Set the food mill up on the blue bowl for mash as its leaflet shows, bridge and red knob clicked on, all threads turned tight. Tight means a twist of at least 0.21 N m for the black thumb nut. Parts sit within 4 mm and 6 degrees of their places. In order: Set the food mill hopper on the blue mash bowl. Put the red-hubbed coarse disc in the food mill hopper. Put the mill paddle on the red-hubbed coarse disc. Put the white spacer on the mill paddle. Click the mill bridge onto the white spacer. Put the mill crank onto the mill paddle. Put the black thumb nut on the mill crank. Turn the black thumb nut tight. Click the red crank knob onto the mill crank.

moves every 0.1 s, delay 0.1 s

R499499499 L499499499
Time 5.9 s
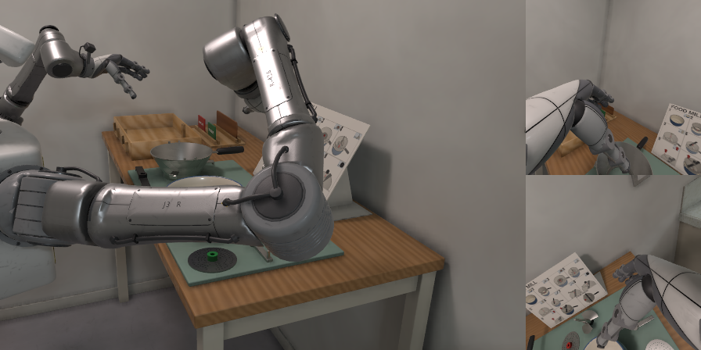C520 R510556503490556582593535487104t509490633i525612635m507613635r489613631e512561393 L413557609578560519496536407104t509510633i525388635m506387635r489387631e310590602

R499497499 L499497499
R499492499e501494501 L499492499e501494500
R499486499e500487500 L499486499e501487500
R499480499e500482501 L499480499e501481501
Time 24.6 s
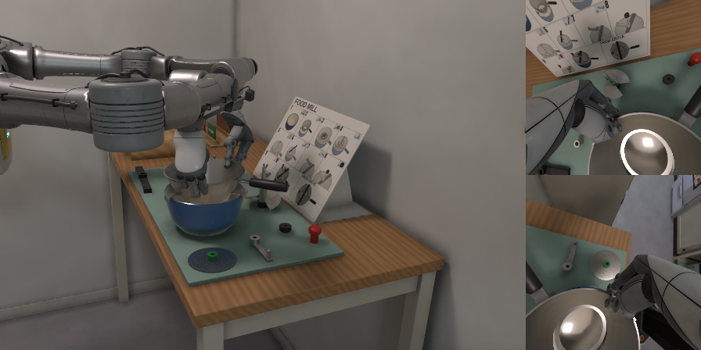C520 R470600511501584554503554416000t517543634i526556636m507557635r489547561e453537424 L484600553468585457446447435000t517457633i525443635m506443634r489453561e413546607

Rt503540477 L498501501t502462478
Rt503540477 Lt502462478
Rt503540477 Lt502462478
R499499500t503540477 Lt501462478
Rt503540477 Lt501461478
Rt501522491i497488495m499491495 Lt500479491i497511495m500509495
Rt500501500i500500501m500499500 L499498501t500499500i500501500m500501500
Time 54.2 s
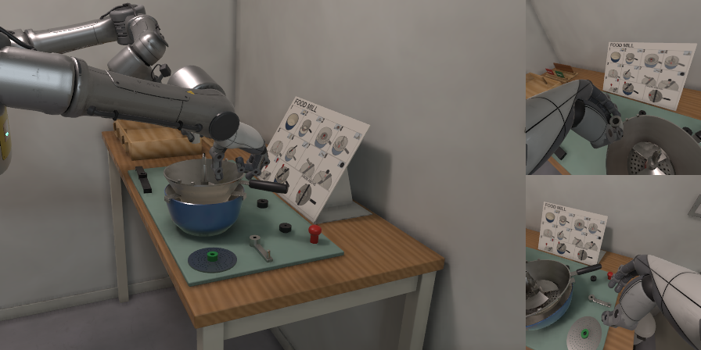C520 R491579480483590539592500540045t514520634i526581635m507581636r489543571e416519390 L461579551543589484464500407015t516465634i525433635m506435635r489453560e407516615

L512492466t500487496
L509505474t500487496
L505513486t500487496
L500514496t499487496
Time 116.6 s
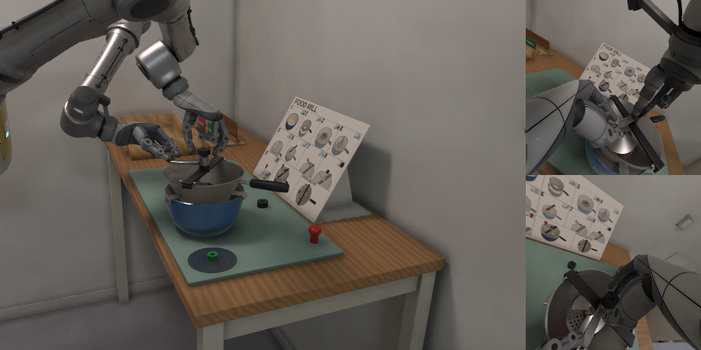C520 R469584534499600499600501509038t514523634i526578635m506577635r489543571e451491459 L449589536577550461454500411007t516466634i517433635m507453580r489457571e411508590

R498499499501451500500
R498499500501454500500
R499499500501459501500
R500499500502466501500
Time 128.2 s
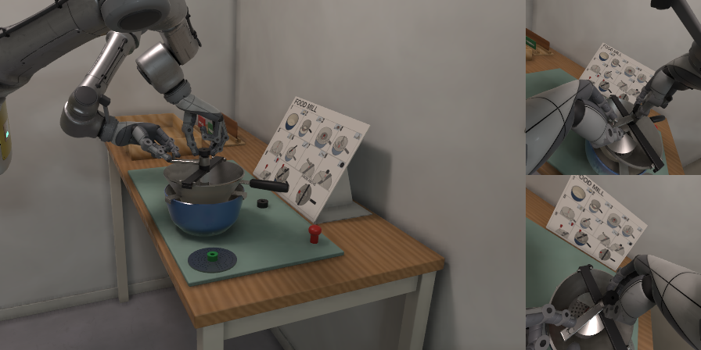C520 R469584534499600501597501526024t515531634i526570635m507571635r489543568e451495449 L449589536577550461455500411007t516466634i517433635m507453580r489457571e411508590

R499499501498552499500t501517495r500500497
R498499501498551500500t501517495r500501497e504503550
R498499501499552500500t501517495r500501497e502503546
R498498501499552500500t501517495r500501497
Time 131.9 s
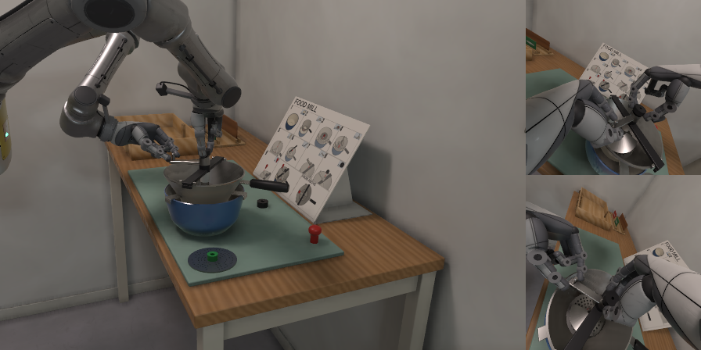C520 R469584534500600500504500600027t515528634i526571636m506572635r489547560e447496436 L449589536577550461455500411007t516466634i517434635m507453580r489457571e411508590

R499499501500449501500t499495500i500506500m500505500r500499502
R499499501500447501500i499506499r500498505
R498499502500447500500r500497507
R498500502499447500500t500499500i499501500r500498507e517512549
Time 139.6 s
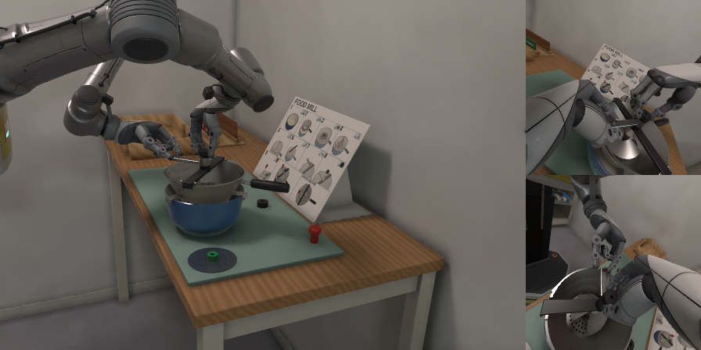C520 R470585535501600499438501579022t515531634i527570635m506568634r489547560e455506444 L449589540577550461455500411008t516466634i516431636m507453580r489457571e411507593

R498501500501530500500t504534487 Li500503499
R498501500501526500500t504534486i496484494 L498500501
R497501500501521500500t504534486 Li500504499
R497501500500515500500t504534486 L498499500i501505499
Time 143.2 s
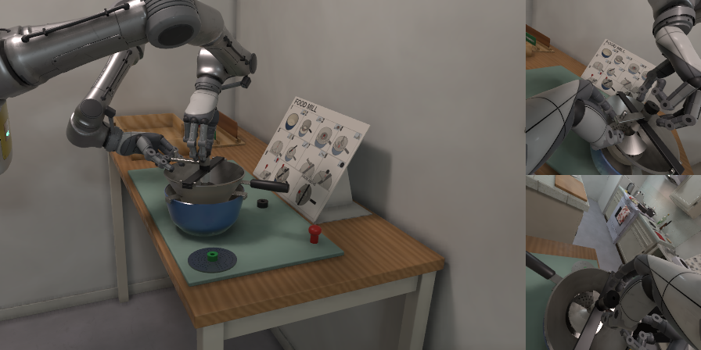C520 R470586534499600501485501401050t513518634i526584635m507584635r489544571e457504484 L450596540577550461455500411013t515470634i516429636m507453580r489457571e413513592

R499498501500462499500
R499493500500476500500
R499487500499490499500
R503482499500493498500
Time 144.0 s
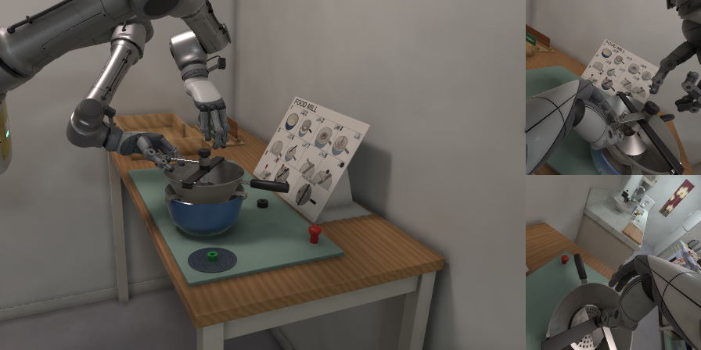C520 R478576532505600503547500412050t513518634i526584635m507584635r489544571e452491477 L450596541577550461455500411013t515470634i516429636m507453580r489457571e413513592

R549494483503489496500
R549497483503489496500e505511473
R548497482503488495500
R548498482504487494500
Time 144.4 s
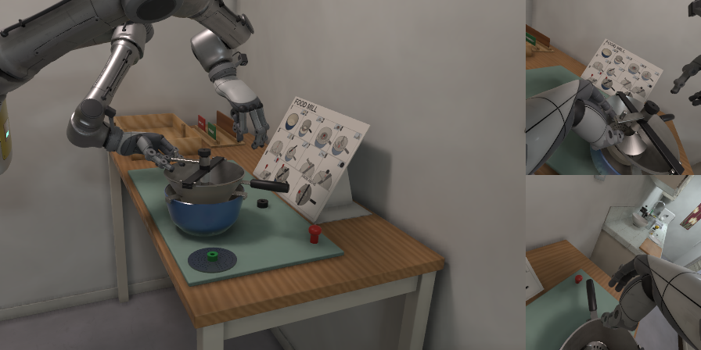C520 R500574524509599509563501422050t513518634i526584635m507584635r489544571e452492465 L450596540577550461455500411013t515470634i516429636m507453580r489457571e413513592

R547499483505486494500
R547503483505485494500
R545509483505484494500
R541518484506483495500
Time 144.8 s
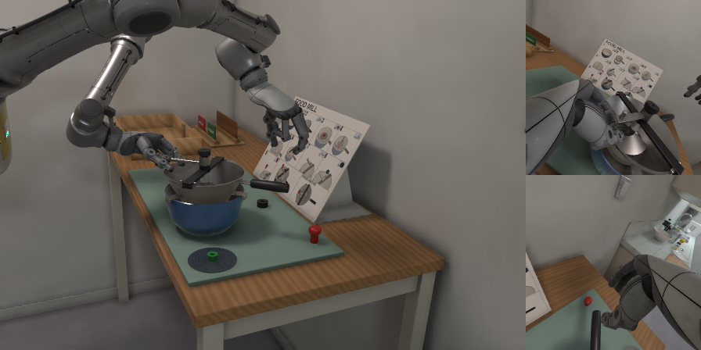C520 R521575517513598517579500438050t513518634i526584635m507584635r489544571e453497453 L450596540577550461455500411013t515470634i516429636m507453580r489457571e413513592

R534526486507483495500
R525535489507483495500
R518542492507483496500
R510547495507484497500e506532488
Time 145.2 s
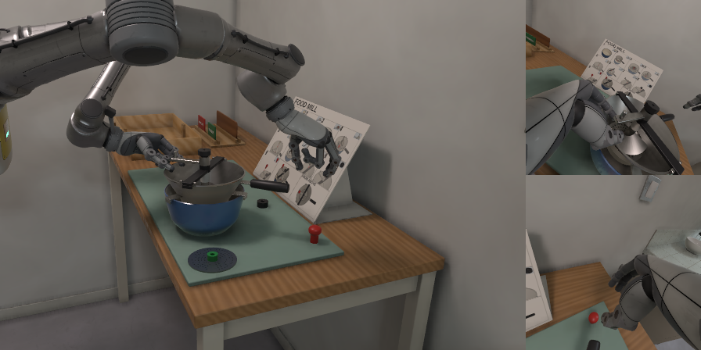C520 R535588513512595529592500461050t513518634i526584635m507584635r489544571e455508443 L450596540577550461455500411013t515470634i516429636m507453580r489457571e413513592

R504551497507485497500e506532491
R501548498507487497500e506532494
R499541499506490498500
R498532499505492499500
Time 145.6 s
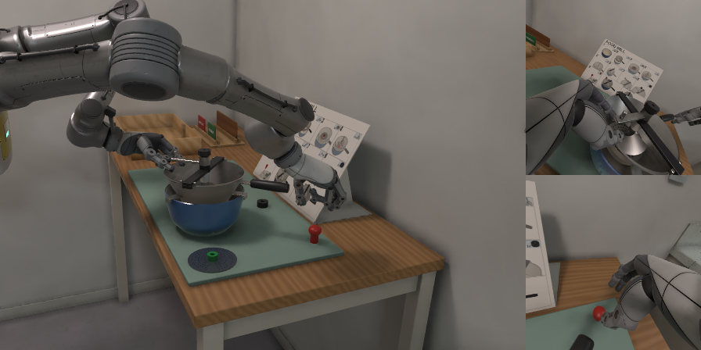C520 R538609512507592539598500482050t513518634i526584635m507584635r489544571e457520439 L450596540577550461455500411013t515470634i516429636m507453580r489457571e413513592

R499523500504494499500
R498514500
R498505500501499500500
hold
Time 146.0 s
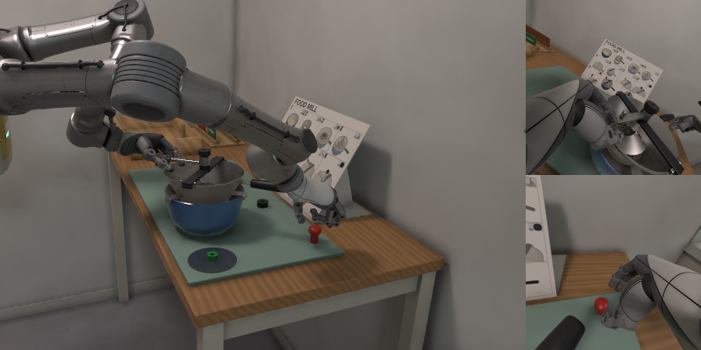C520 R538617512505590544599500489050t513518634i526584635m507584635r489544571e458528438 L450596540577550461455500411013t515470634i516429636m507453580r489457571e413513592

hold
hold
hold
R498506505t500503500i500498500m500498500 Lt501497500i500503500
R498513508t501505500i500495500m500496500 Lt501494500i500505500
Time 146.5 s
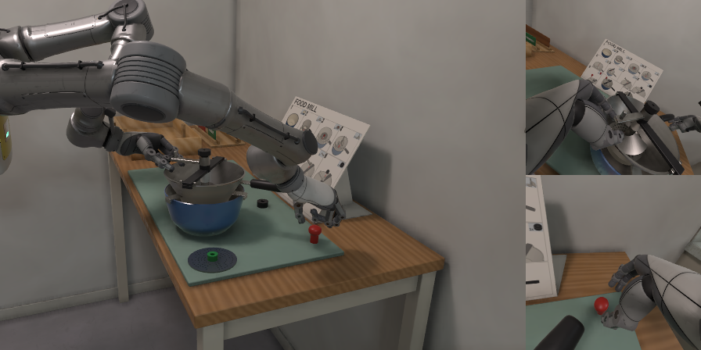C520 R538618512505590544599500489049t513518634i526584635m507584635r489544571e458528437 L450596540577550461455500411013t515470634i516429636m507453580r489457571e413513592

R498514508m500496500 Li500506500
R499510506t500504500i500499500m500499500 Lt501495500i501506500
R499507505t501513498i499495500m500494499r500500498 Lt501495500i501505500
R498506504t500501500i499500500m500499500r500499500 Lt501492498i502509498m500500499r500500499
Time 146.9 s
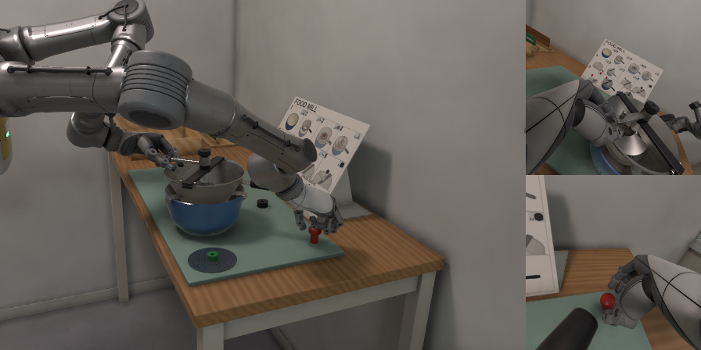C520 R538624515504590544599500489040t514523634i526580635m507580635r489544571e460532441 L450596541577550461455500411003t516463634i517436636m507453580r489457571e413513592

R498505504t500507498i499495499m500495499r500500499 Lt500499500i500502500m499500500r500500499
R498503503t499494501i500502500m500502501r500500501 Lt500501500m499500500r500499500
R498501502t499495501 Lt500502501m500500501r500500501
Rt499494501
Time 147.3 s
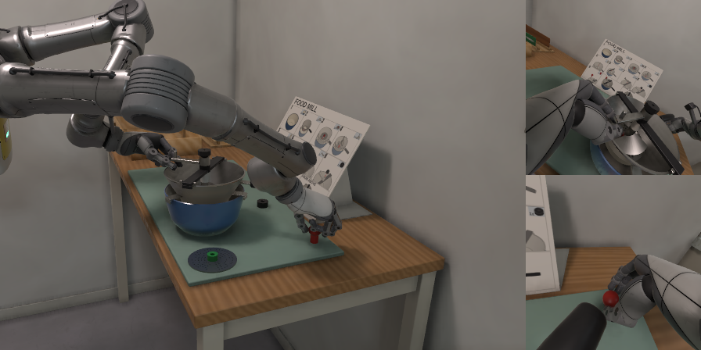C520 R538626516504590544599500489034t515527634i525577635m507577635r489543571e461534443 L450596540577550461455500411000t517461634i518439636m506453580r489456571e413513592

hold
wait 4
R497498500
hold
hold
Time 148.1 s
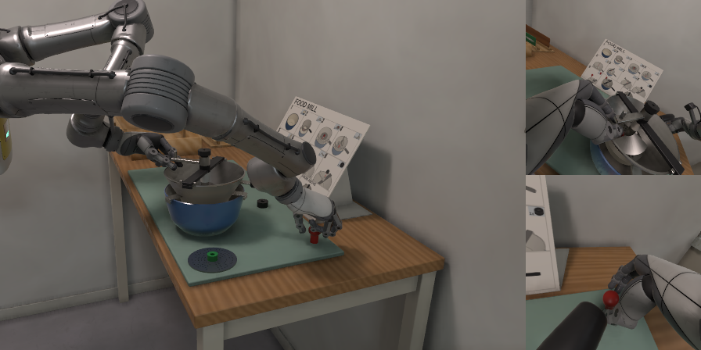C520 R538626516505590544599500489040t514523634i525579635m507579635r489543571e461534443 L450596540577550461455500411000t517461634i517439636m507453581r489457572e413513592

hold
Rt501504500i501498500m500496500 Lt500496500i500504500
Rt501508500i501494500m500493500 Lt501495500i501506500
Rt502510500i500491500m500490500 Lt501495500
Rt502511500i500489500m500489500 Lt501495499i501506498m500500499r500500499
Rt500501500i500495500m500499499 Lt502483493i503518492m500500497r500500497
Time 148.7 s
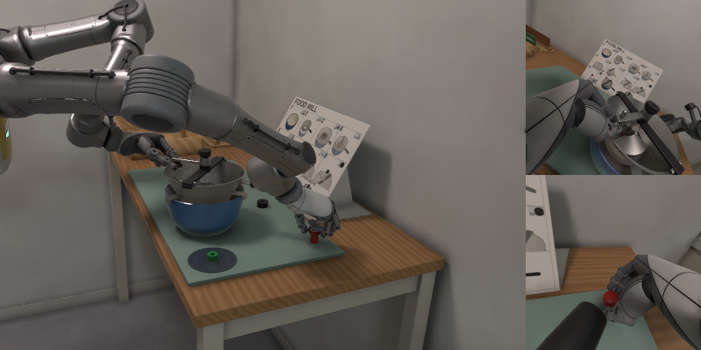C520 R538626516504590544599500489027t515529634i526573635m507572636r489543571e461534443 L450596540577550461455500411000t517457635i518442636m507453581r489457572e413513592

Rt501516495i499495498m499493496r500500499 Lt502480491i503521490m500500496
Rt504533486i497489495m499487492r500500497 Lt502481492i503519491r500500497
Rt504534486i497487495m499485493 Lt502481492i503519491m500500497r500500497
R498495501t503530488i498485495m500485494r500500497 Lt502481492m500500497r500500497
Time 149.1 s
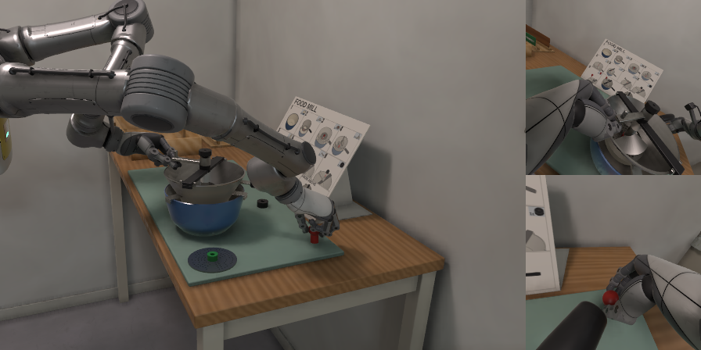C520 R538626516504590544599500489022t516532634i526571635m506570635r489543570e461534443 L450596540577550461455500411000t518455634i520445635m507453577r489457569e413514592

R498489501t502528489i498484495m500484494r500500497 Lt502481492m500500497r500500497
R498477501500498500500t502528489r500500497 Lt502481492m500500497r500499497
R498462501500495500500t502528489r500500497 Lt502481492m500500497r500499497
R498451501500493500500t503531488i497483495r500501497 Lt502481492m500500497r500499497
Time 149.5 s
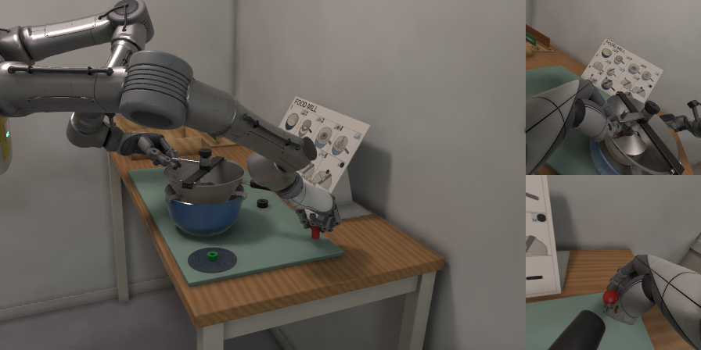C520 R538621516504590544600500490022t516533634i526572635m507570635r489543566e460531441 L450596540577550461455500411000t518455634i518445635m507453573r489456565e413513592

R497448500500493500500t503534485i497481494m499481492r500501497 Lt502481492m500500497r500499497
R494448501500493500500t504538482i497479493m499480491r500501497 Lt502481492m500500497
R490450503500492500500t504540480i497478492m499479490r500501498 Lt502481492m500499498r500499499
R483452505501492500500t504540481e491486487 Lt502481492m500499498r500499499
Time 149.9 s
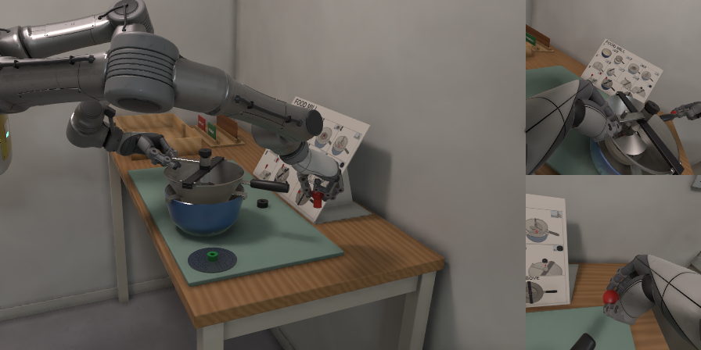C520 R537600516500590544600500500021t516533634i526571635m506570635r489545562e456524434 L450596540577550461454500411000t518455634i518445635m507453570r489455561e413514592

R476456507500491500500t504540481r500502499e490485487 Lt502481492
R468461509500491500500t504540481m501480491e490485488 Lt502481492
R462468511500491501500t504540480 Lt502481492
R457476512500492501500t503540480 Lt502481492
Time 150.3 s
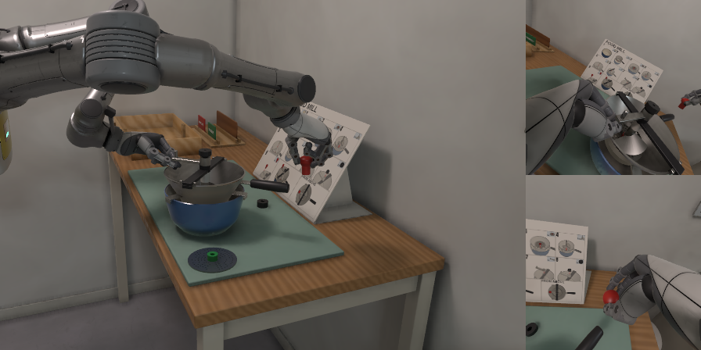C520 R528581518495590543599499513020t516533634i526571635m505569635r489547560e451516427 L450596540577550461455500411000t518455634i518445635m507452568r489454560e413513592

R453483513500492501500t503540481 Lt502481492
R451487514500492501500t503540481 Lt502481492
R451489514500493501500t503540481 Lt502481492
R451490514500493501500t503540481 Lt502481492
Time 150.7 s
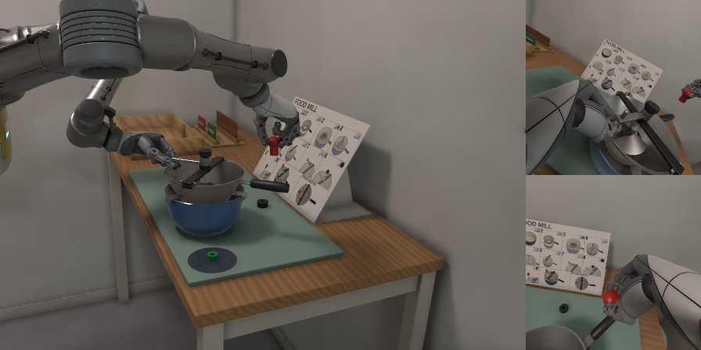C520 R508573524490590543597499524021t516533634i526571635m505569635r489547560e446510422 L450596540577550461454500411000t518455634i518445635m507452568r489454560e413514592

R450491514500493501500t503540481 Lt502481492
R450491514500493501500t503540481e494490497 Lt502481492
R450491515500493501500t503540481 Lt502481492
R451491515500493501500t503540481 Lt502481492
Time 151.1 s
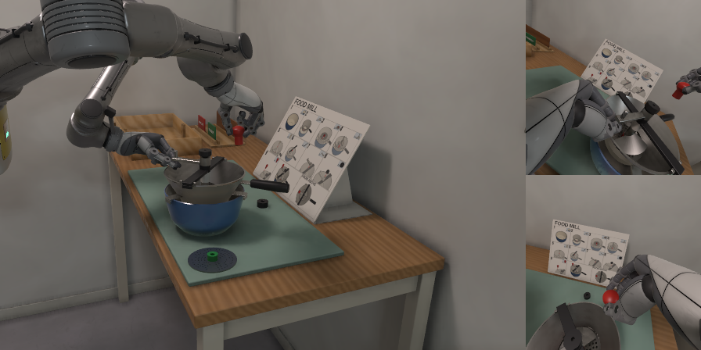C520 R487569529486590542594499534021t516533634i526571635m505569635r489547560e442506419 L450596540577550461455500411000t518455634i518445635m507452568r489454560e413514592

R451493514499493500500t502540481 Lt502481492
R451496514499493500500t502540481 Lt502481492
R451501514500493501500t502540481 Lt502481492
R456507513500492501500t502540481e505497509 Lt502481492
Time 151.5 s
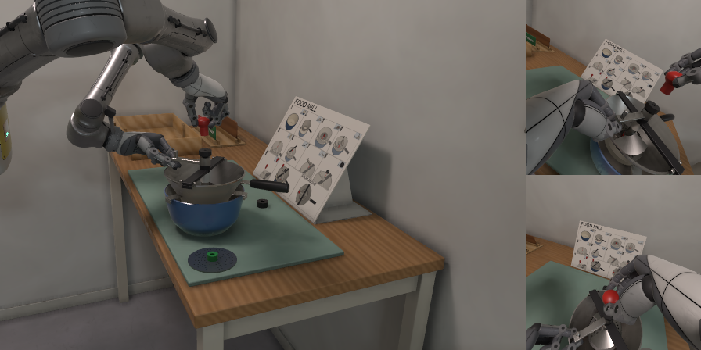C520 R466566535482590539590499543021t516533634i526571635m505569635r489547560e441503419 L450596540577550461455500411000t518455634i518445635m507452568r489454560e413514592

R467516510500491501500t502540481e507500510 Lt502481492
R479520506500492501500t502540481 Lt502481492
R490519503500495500500t502540481 Lt502481492
R496514501500497500500t502540481m500481491 Lt502481492
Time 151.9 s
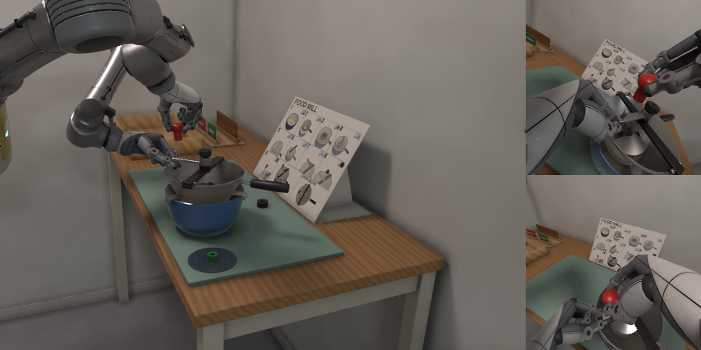C520 R452571539477590538585500552021t516533634i526571635m505569635r489547560e443502423 L450596541577550461455500411000t518455634i518445635m507452568r489454560e413514592

Rt501540481i497478492 Lt502481492
R498500500t501540481 Lt502481492
Rt500533485i497481493m501484493r500500499 Lt502481492
Rt498528489i497484495m501487495 Lt502481492
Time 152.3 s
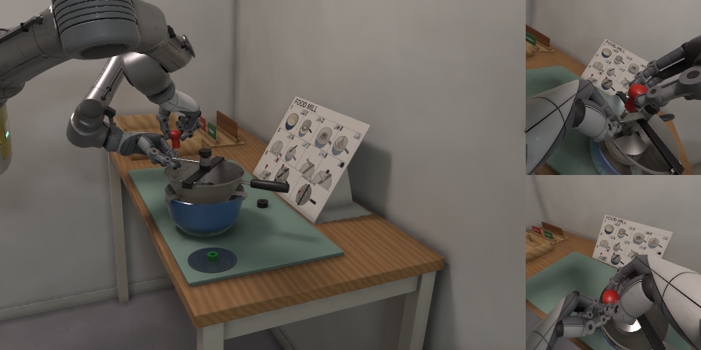C520 R451576539475590537583500556020t516533634i527571635m505569635r489547560e445504423 L450596540577550461455500411000t518455634i518445635m507452568r489454560e413514592

Rt498528489 Lt502481492
Rt498529489 Lt502481492
R499500501t498529489 Lt502481492
Rt498529489r500500501 Lt502481492
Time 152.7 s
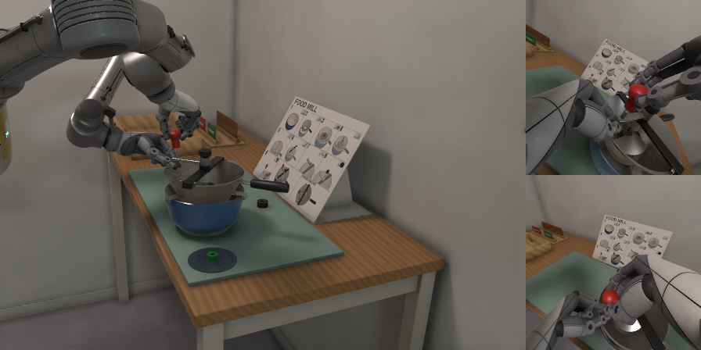C520 R451576539475590537583500556021t516532634i527571635m507569635r489547559e444504423 L450596540577550461455500411000t518455634i518445635m507452568r489454560e413514592

Rt498529489 Lt502481492
Rt498529489 Lt502481492
Rt498529489 Lt502481492
R499499500500500501500t498529489 Lt502481492
R501500500501500506500t498529489 Lt502481492
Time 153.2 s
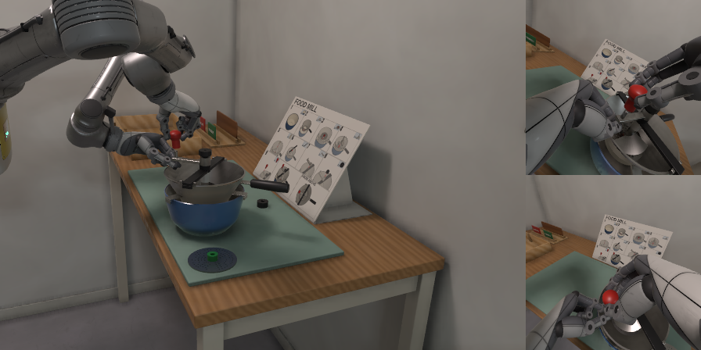C520 R451576539475590537583500556021t516532634i527571635m507569635r489547560e445504424 L450596540577550461455500411000t518455634i518445635m507452568r489454560e413514592

R503501499503500510500t498529489 Lt502481492
R502502499503500507500t498529489 Lt502481492
R499502500t499533486i496482494m500485494 Lt502481492
R498504501t499533486 Lt502481492
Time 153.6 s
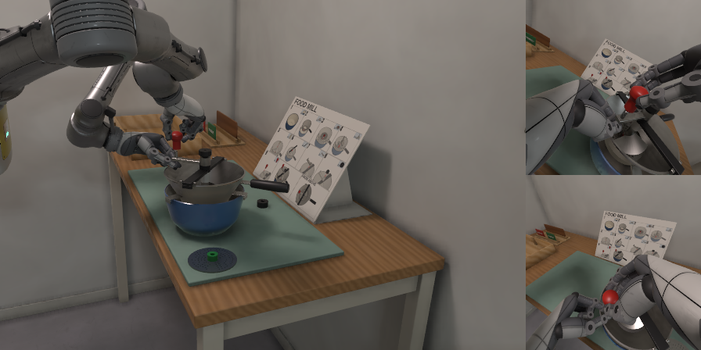C520 R452577538466586539583507556021t516532634i527571635m507569635r489547560e444507421 L450596540577550461455500411000t518455634i518445635m507452568r489454560e413514592

R498505502t499533486 Lt502481492
R498506501t499533486 Lt502481492
R498506500t499533486 Lt502481492
R498507500t500537484i497480493m499483493 Lt502481492
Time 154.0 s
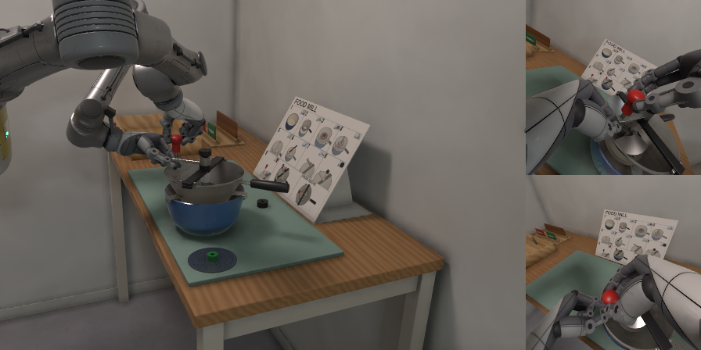C520 R452579538466586539583507556021t516532634i526571635m507569635r489547560e445508422 L450596541577550461455500411000t518455634i518445635m507452568r489454560e413514592

R499506501t500537483m499483492 Lt502481492
R499504501t500537483 Lt502480492i504520491
R498502501t500537484 Lt502479491
R498501500t500537484 Lt502478491i504522490
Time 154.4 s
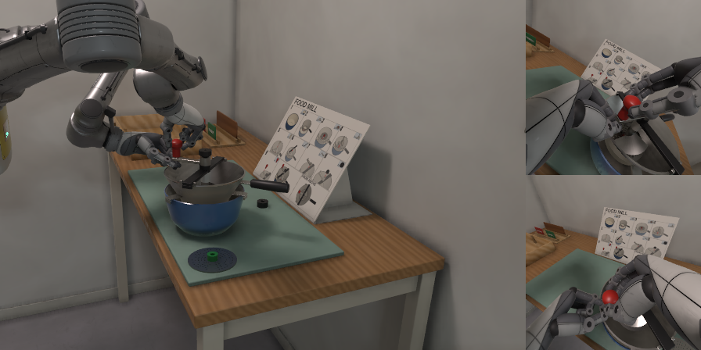C520 R452582539466586539583507556021t516533634i527570635m507569635r489547560e446509423 L450596541577550461455500411000t518455634i518445635m507452568r489454560e413514592

R499500500t500537484 Lt502478490
Rt500537484 Lt502478490
Rt500537484 Lt502478490i504522489
Rt501540480i495478491m499481491 Lt502481492i503519491
R499502501t501540480 L499498501t502481492
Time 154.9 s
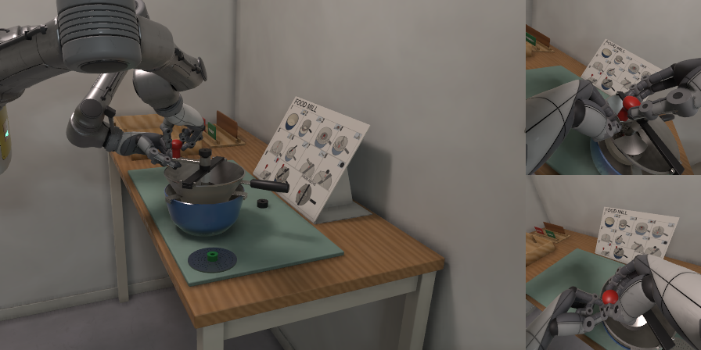C520 R452582538466586539583507556021t516533634i527570635m507569635r489547560e446509423 L450596540577550461455500411000t518455634i518445635m507452568r489454560e413514592

R499505501t501540481 L499497501t502481492
R499506500t501540481i496478492m499482492 L499495500t502481492
R499507500t501541481 L499495500t502477490i504523489
Rt501541480 L499495500t503472487i505527485
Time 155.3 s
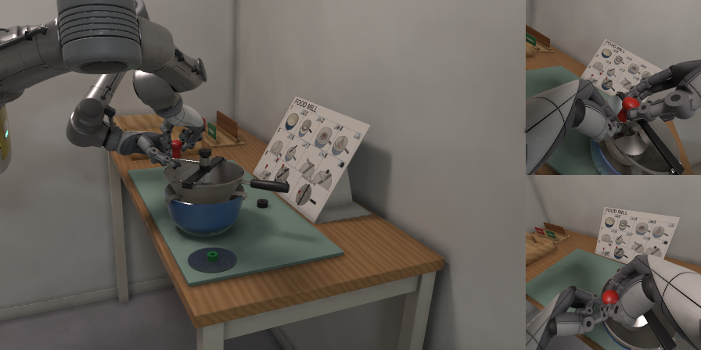C520 R452583539466585540583506556021t516532634i526570635m507569635r489547560e446509423 L450596541577550461455500411000t518455634i518445635m507452568r489454560e413513592

Rt505541480i497480493m499480491 Lt504468484i506531482
R498504500t505541480 L499497500t504465481i507535479
R498501500t505541481 L499499500t505461478i508538476
R499499501t505541480 L498500501t506459476i509539474
R499498501t505541480m499480490 L498501501t506460476
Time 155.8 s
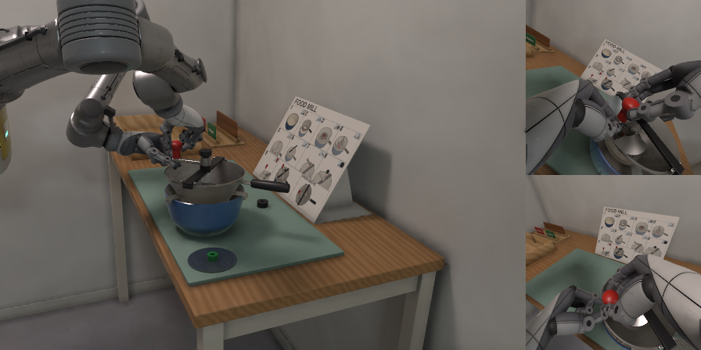C520 R452583538466586539583507556021t516533634i526571635m507569635r489547560e446510422 L450596540577550461454500411000t518455634i518446635m507452568r489454560e413513592

R498498501t505541480 Lt506460476
Rt505541480 Lt505460476
R498498501t505541480 Lt505461476
Rt505541480 Lt504466482i507534480r500499500
Rt505541480 Lt503474488i506527486m500499498r499499499
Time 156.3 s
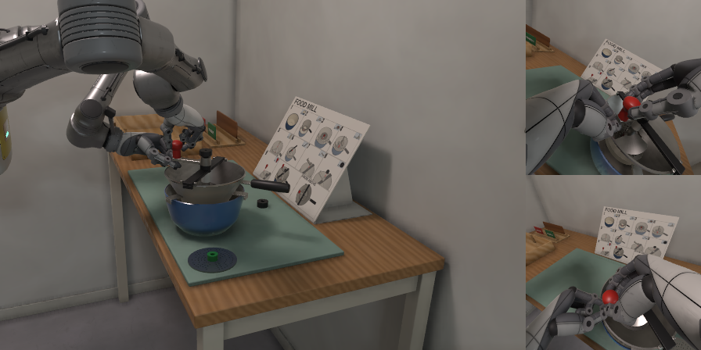C520 R452582538466586539583507556021t516533634i526571635m507569635r489547560e446509423 L450597540577550461455500411000t518454633i518445635m507452568r489454560e413514592

Rt505541480 Lt502482492i504520491
Rt502522493i498489497m499489496e500497502 Lt502481492m500500499
R498500501t500499500i500499500m500499500 Lt502481492m500500501
Ri500501500m500501500 Lt502479491i504522490r501500501
Lt502480492i504521491
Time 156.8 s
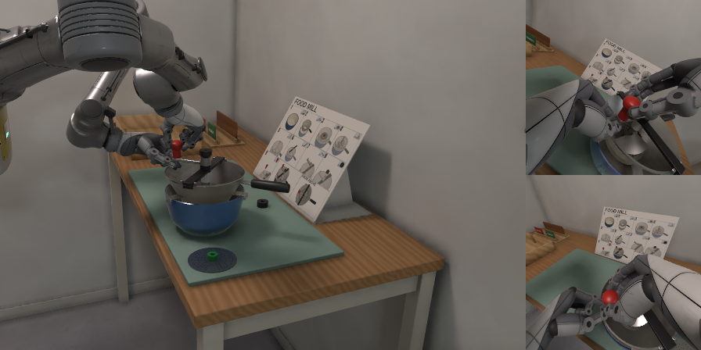C520 R452582539466586539583507556022t515531634i526571635m507569635r489547560e446508423 L450597541577550461455500411000t518455634i518445635m507451566r488453559e413514592

Rt500501500i500501500m500501500 Lt502481492i504520491
Rt500500499i500501500m500501500 Lt502481492
Rt499496500i500505500m501505500 Lt502480492
Rt499492500i499509500m500509500r500498505 Lt502480492
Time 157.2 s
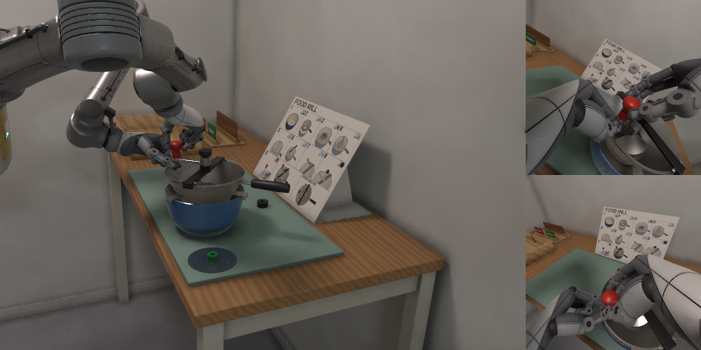C520 R452583539466586539583507556026t515529634i527573635m507571635r489547560e446508423 L450597541577550461455500411000t518455634i518445635m507451567r489453560e413514592

Rt499492500i499507500r500497507 Lt502480492
Rt499496500i499503500m500504500r500497507 Lt502480492
R498496500i500501500m500501500r500499506 L496498502t501484493i503515493m500501502r500501501
R498490500t499497500i500504500m500504500 L491494504t499501498i500498499m500501505r500502504
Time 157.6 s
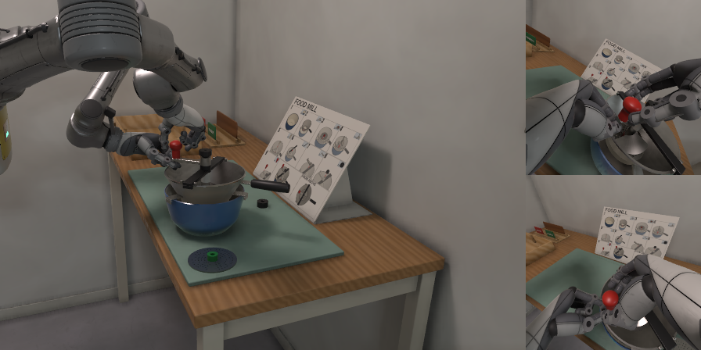C520 R452583539466586539583507556042t514522634i526581635m507580635r489544567e446508423 L450597541577550461455500411000t518455634i518445635m507451567r489453560e413514592

R501481498t499493500i500507500m500507500 L486490508t496520501i498478501m500502511r500503507
R506473493t499492500i500508500m500508500r500500501 L481488511t495527501i497473500m500500508r500501506e495484501
R513471485t499494500i500504500 L477485519t496523501i498476501m500501507r500501506e492473500
R520474477 L474481530i499489499m500500502r500501505e486463501
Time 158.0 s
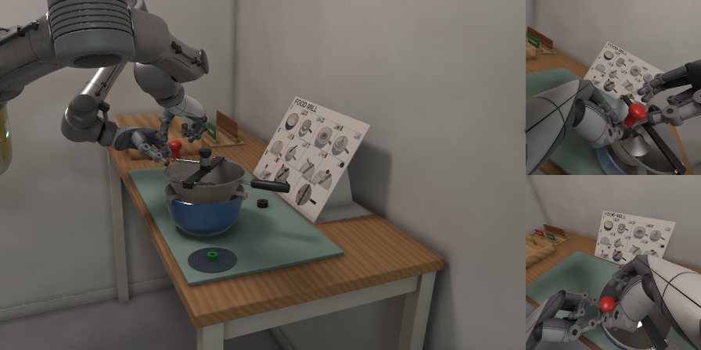C520 R454575537467586539583507556054t513516634i526587635m507586635r489544571e443507420 L445593544577550460454500411015t515471635i517428636m507453577r489456566e411510593

R525479473 L475481536m500500502e483463506
R528482471 L477484535i500499500m500500501e485472515
R528484472 L482487529e487482518
R526485473 L487492519500500501500e489474486
